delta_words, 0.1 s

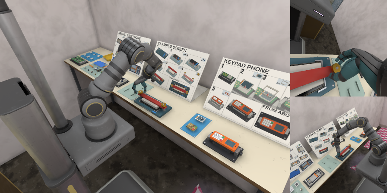R -86 615 899, 0 100 1, -99 0 11, 38, tips 13 14 104, 20 65 105, 5 65 105. Base. Camera 680, -5 59 81, 100 9 0

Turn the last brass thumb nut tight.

R right 1 down 1 away 2 ccw 32 open 1t500500500i500500500m500500500 B500500500
